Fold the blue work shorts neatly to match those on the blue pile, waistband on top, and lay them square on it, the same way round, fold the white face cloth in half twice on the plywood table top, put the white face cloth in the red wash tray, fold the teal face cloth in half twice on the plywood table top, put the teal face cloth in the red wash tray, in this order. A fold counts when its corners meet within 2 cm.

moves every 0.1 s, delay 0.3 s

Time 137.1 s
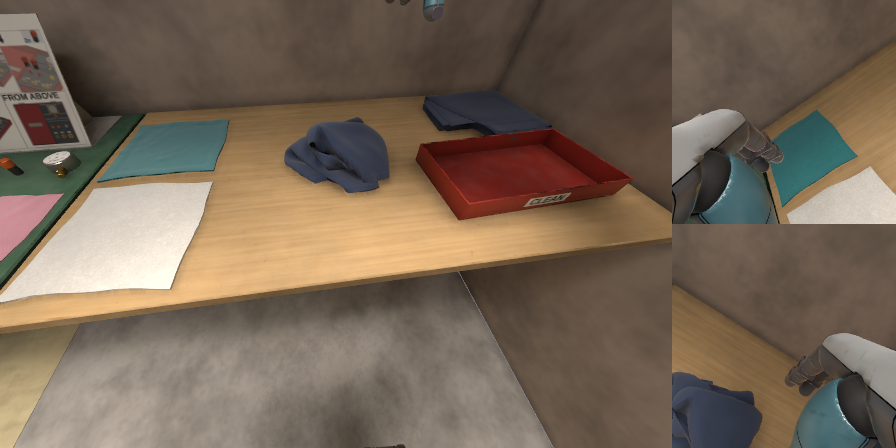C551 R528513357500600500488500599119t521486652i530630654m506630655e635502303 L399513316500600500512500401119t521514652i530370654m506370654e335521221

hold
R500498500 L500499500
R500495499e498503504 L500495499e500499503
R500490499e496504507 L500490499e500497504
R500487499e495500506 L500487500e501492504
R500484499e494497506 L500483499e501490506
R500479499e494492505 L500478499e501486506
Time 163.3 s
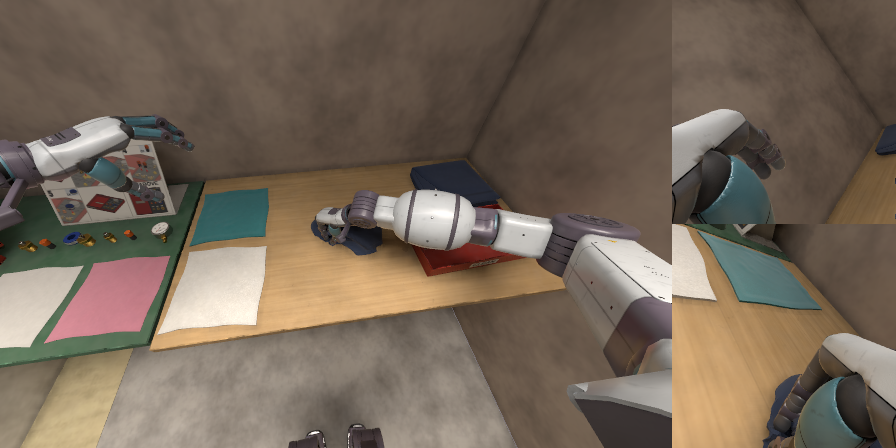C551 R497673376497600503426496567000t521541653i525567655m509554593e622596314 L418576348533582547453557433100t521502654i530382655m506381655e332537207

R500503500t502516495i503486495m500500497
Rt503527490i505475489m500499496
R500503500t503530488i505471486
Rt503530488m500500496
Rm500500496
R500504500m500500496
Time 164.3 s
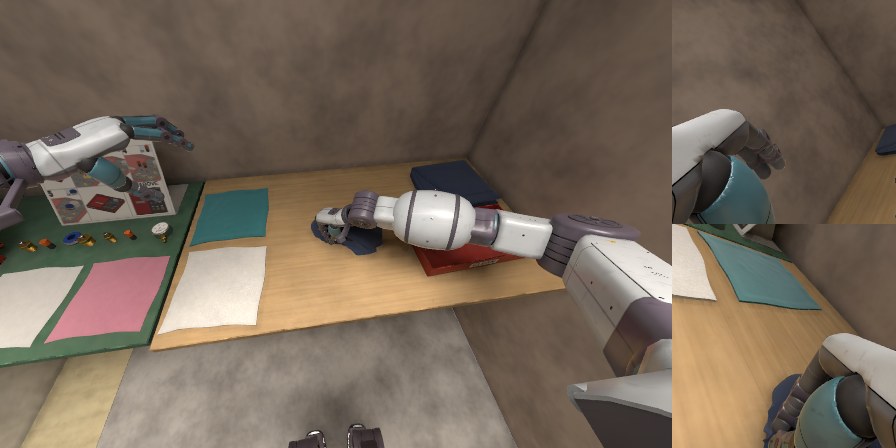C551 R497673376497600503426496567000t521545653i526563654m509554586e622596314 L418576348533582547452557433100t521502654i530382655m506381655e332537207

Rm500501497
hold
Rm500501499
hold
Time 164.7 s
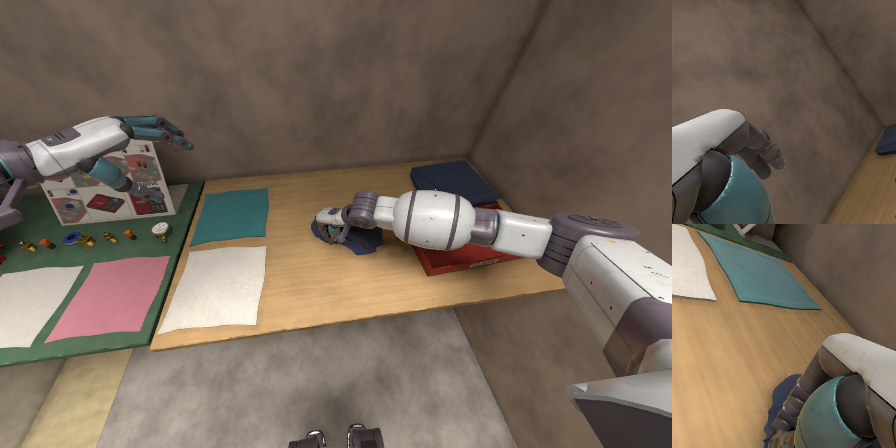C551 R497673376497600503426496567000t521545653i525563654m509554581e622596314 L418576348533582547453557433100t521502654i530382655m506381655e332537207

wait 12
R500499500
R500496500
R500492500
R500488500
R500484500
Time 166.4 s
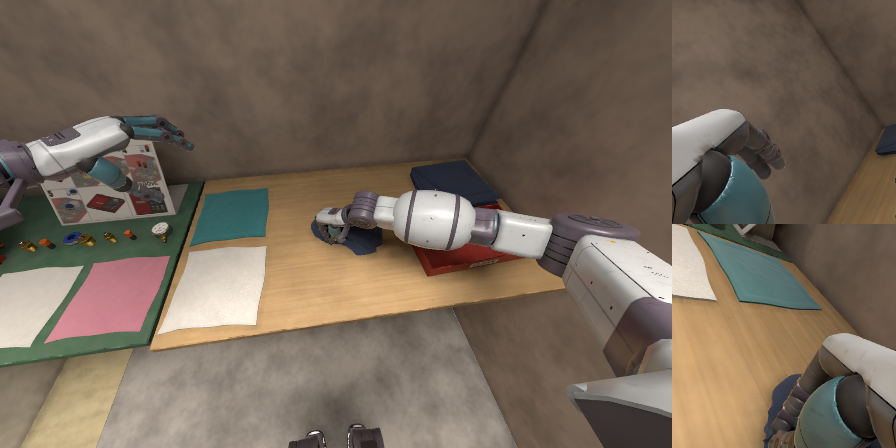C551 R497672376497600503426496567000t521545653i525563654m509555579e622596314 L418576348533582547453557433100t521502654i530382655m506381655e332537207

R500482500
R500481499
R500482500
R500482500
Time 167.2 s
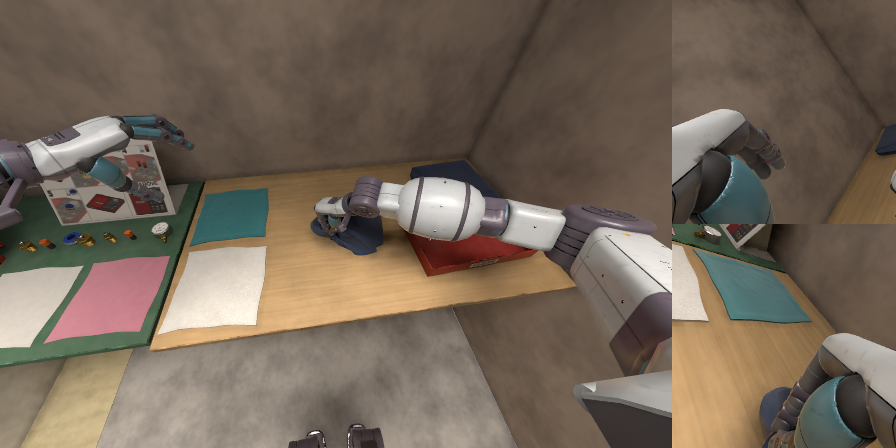C551 R497659376497600503426495567000t521545653i525563654m509555579e624591315 L418576348533582547453557433100t521502654i530382655m506381655e332537206

R499493499
R499495500
hold
hold
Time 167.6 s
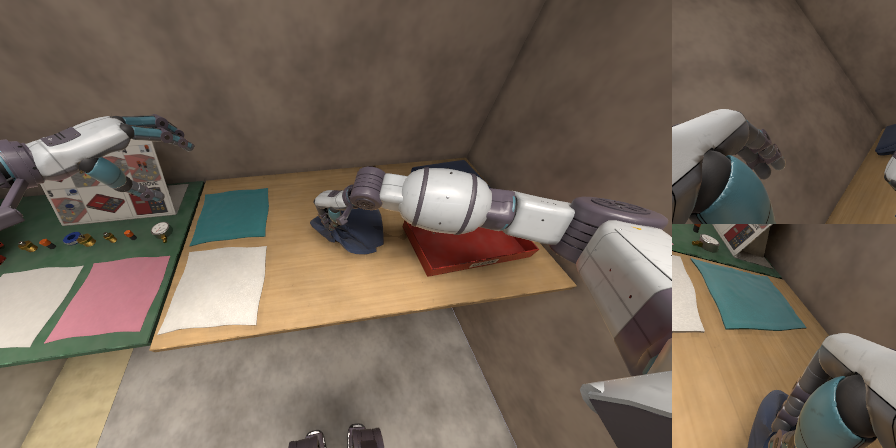C551 R497653376497600503426496567000t521545653i525563654m509555579e625587316 L418576348533582547453557433100t521502654i530382655m506381655e332537207

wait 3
R500499500
R501494500
R501487501501500501500
R500479502
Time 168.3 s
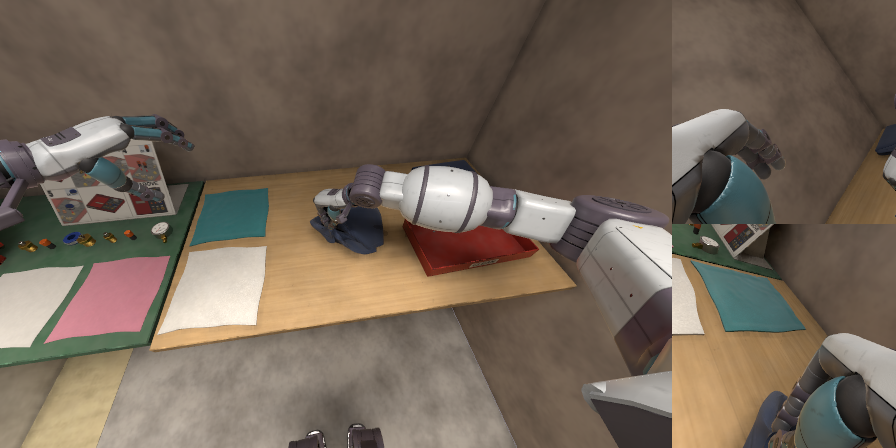C551 R497652376497600503426496567000t521545653i525563654m509555579e625587317 L418576348533582547453557433100t521502654i530382655m506381655e332537207

R500474501501501501500
R500468502
R501465502501501501500e505483504
R501462503
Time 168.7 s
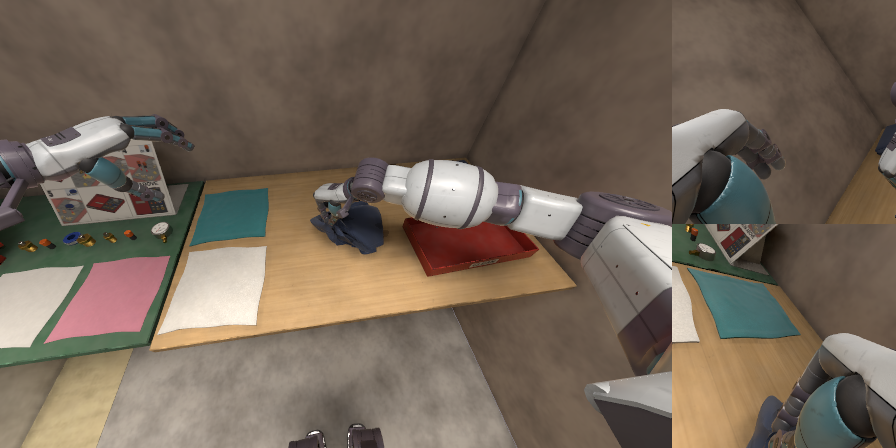C551 R497645377496600504426494567000t521545653i525563654m509555579e626585317 L418576348533582547452557433100t521502654i530382655m506381655e332537207

R501464502501500501500
R501463502501501502500
R501463502t504530488
R501463503501501501500e502482504
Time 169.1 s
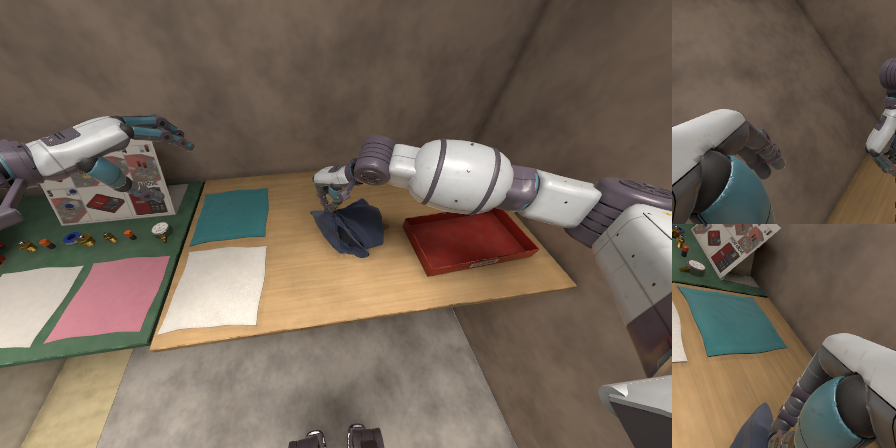C551 R497630378494600506427492568000t521545653i525563654m509555579e628579318 L418576348533582547453557433100t521502654i530382655m506381655e332537207

R500463503
R500462503501500501500
R501463503501500501500
R501463503501501502500
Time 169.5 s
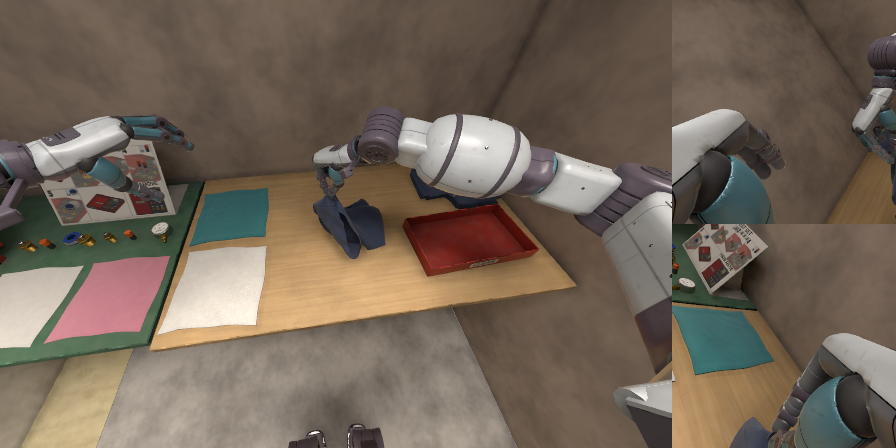C551 R497614379492599508428489569000t521545653i525563654m509555579e629573319 L418576348533582547453558433100t521502654i530382655m506381655e332537207

R501462503501501502500
R501464503501501501500e501482504
R501463503502501501500e500481504
R501463503e499483504
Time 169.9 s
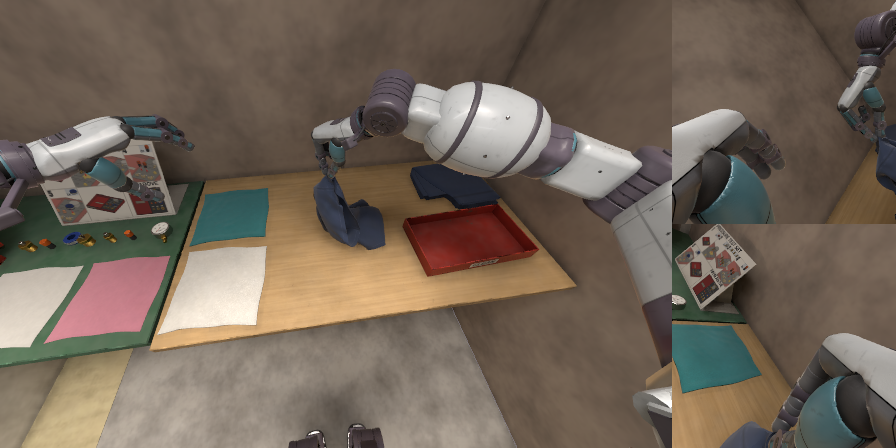C551 R498598380490599509429486569000t521545653i525563654m509555579e629566321 L418576348533582547453557433100t521502654i530382655m506381655e332537207

R501463503501501501500e499484504
R501463503502501502500e500485503
R501463503503501503500e501487501
R501462503503501503500e501487500
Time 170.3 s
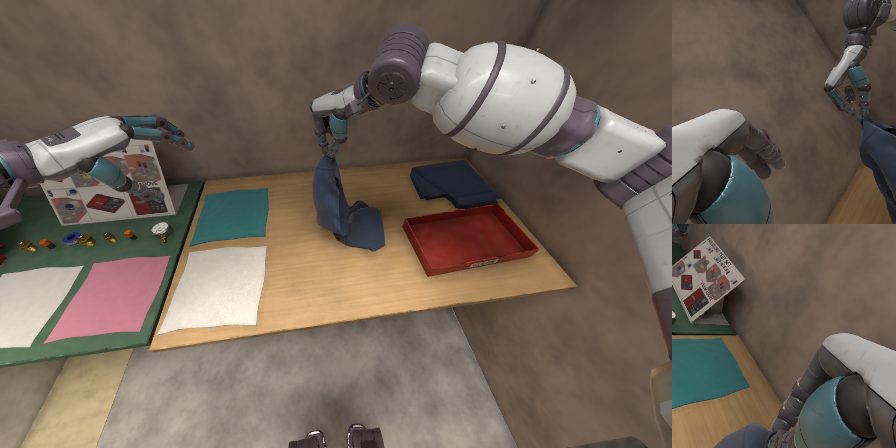C551 R498582382489599512430484570000t521546653i525563654m509555579e629559322 L418576348533582547453557433100t521502654i530382655m506381655e332537207

R501462503503501503500e502487500
R501464502504500503500e502488500
R501464503504501504500e502489500
R501462503504501504500
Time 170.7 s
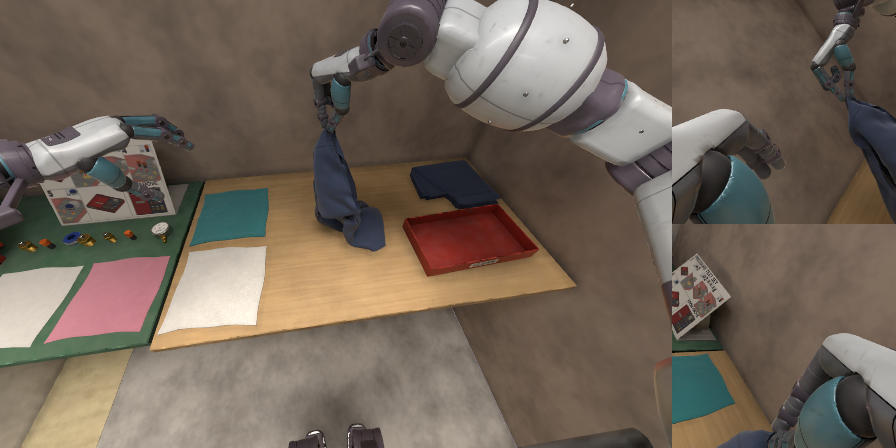C551 R498567383485598516432478570000t521545653i525563654m509555579e629553323 L418576348533582547452558433100t521502654i530382655m506381655e332537207

R502463503504501504500
R502463502504501504500
R501463502504501504500
R501463503504501503500e499486501
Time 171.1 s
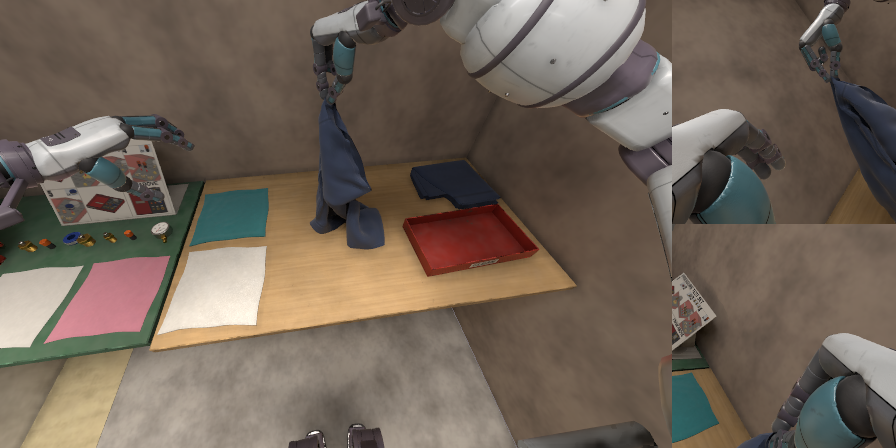C551 R499551385480596522434470569000t521545653i526563654m509555579e630548323 L418576348533582547452557433100t521502654i530382655m506381655e332537206

R501463504504501503500e499485501
R501463503504501504500e499487501
R501463503504500504500e498489501
R502462503504500504500e498488501
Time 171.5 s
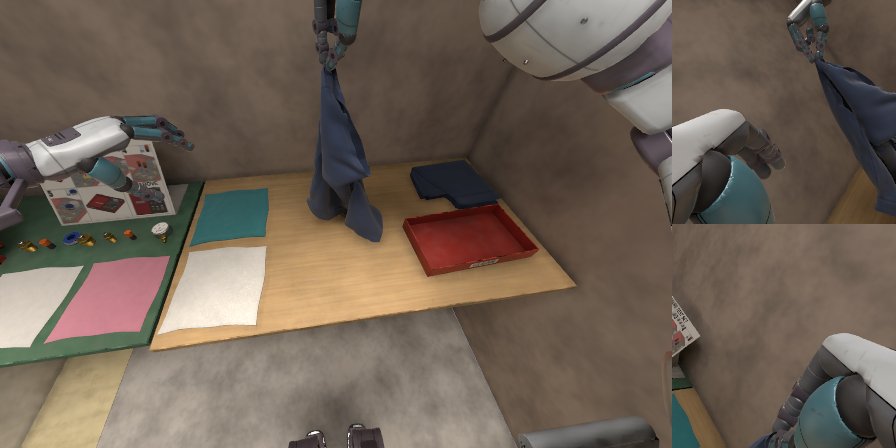C551 R499535386475593527437463568000t521545653i526563654m509555579e629543324 L418576348533582547453557433100t521502654i530382655m506381655e332537206

R502463503504501504500
R501468502504501503500
R501469502504501503500
R501476502503501502500
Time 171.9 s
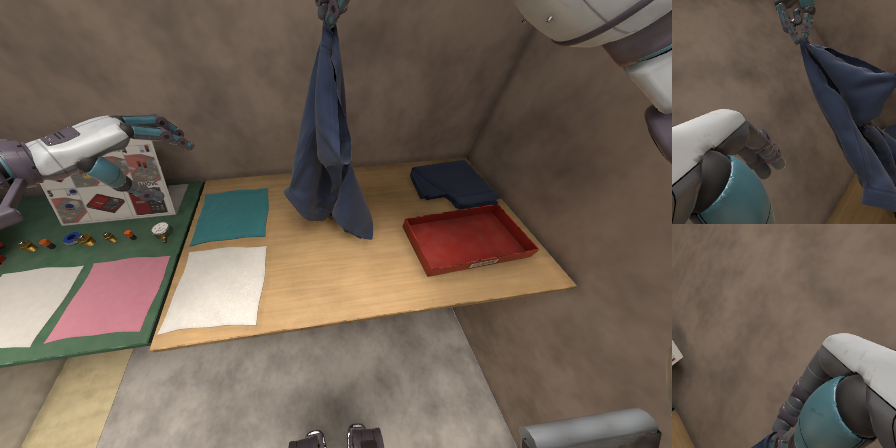C551 R500519388470590533439456566000t521545653i526563654m509555579e629537324 L418576348533582547452557433100t521502654i530382655m506381655e332537206

R501483502502500502500
R500490501
hold
hold
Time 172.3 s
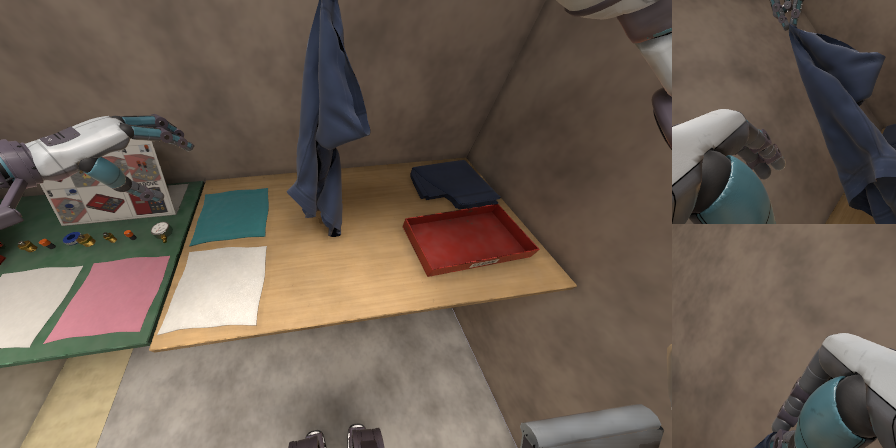C551 R500508389467587537442451565000t521545653i526563654m509555579e627534325 L418576347533582547453557433100t521502654i530382655m506381655e332537206

hold
hold
hold
hold
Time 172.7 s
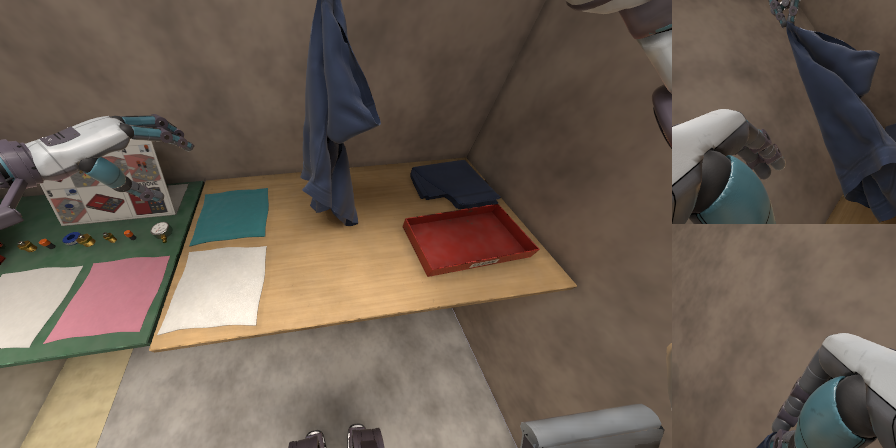C551 R500506390466587537442450564000t521545653i526563654m509555579e627533325 L418576347533582547453557433100t521502654i530382655m506381655e332537206

hold
hold
hold
hold
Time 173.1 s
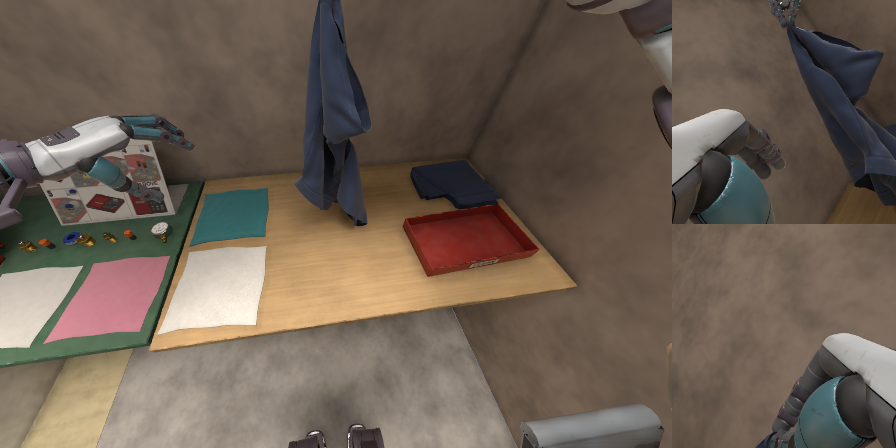C551 R500506390466587537442450564000t521545653i526563654m509555579e627533325 L418576347533582547453557433100t521502654i530382655m506381655e332537206

hold
Ri505472486
hold
hold
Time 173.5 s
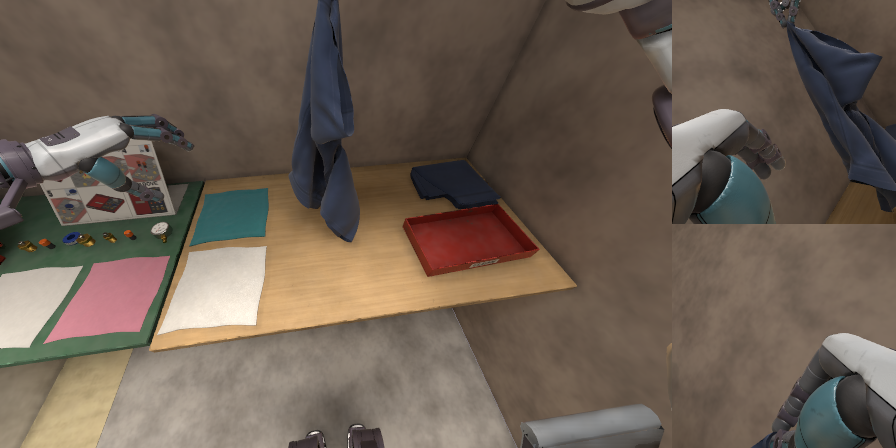C551 R500506390466587537442450564000t521545653i526563654m509555579e627533325 L418576347533582547453557433100t521502654i530382655m506381655e332537206

hold
hold
hold
hold
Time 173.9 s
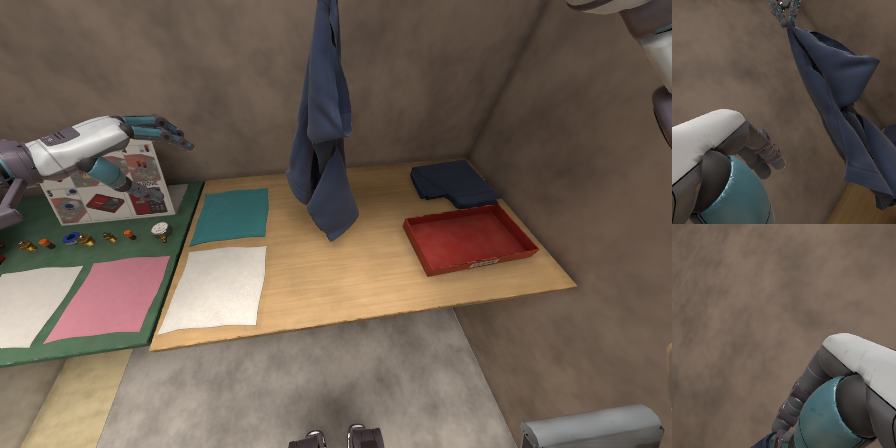C551 R500506390466587537442450564000t521545653i526562654m509555579e627533325 L418576347533582547453557433100t521502654i530382655m506381655e332537206

hold
hold
hold
hold
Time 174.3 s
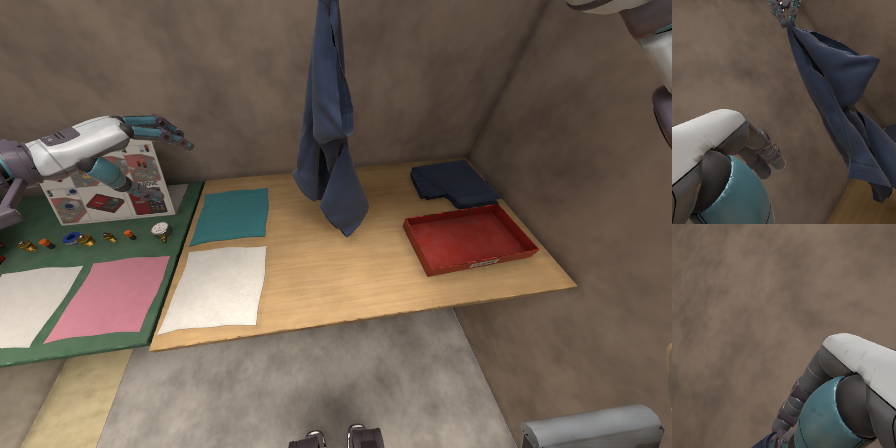C551 R500506390466587537442450564000t521545653i526562654m509555579e627533325 L418576347533582547453557433100t521502654i530382655m506381655e332537206

hold
hold
hold
hold
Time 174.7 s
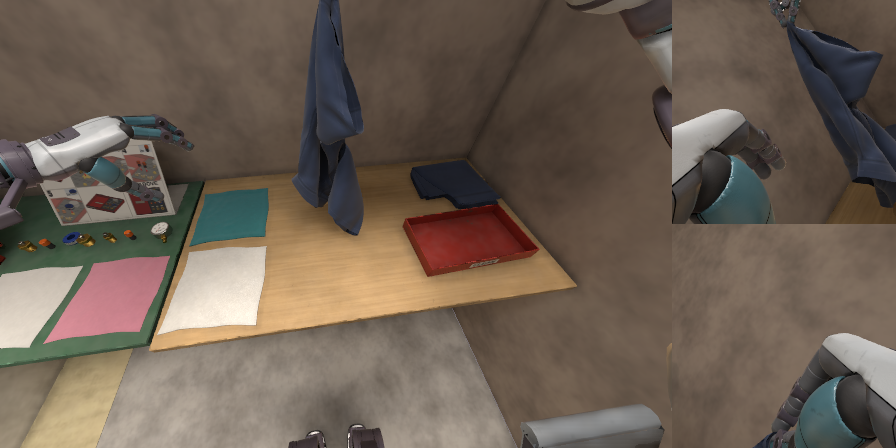C551 R500506390466587537442450564000t521545653i526562654m509555579e627533325 L418576347533582547453557433100t521502654i530382655m506381655e332537206

hold
hold
hold
hold
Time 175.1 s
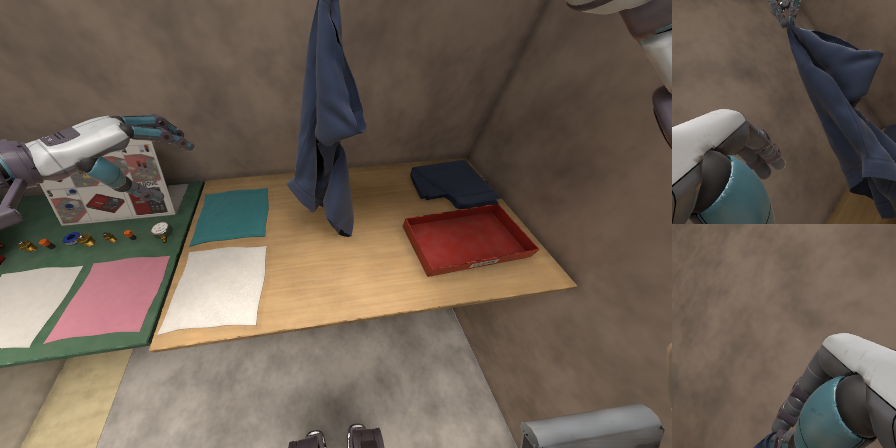C551 R500506390466587537442450564000t521545653i526562654m509555579e627533325 L418576347533582547453557433100t521502654i530382655m506381655e332537206

hold
hold
hold
hold
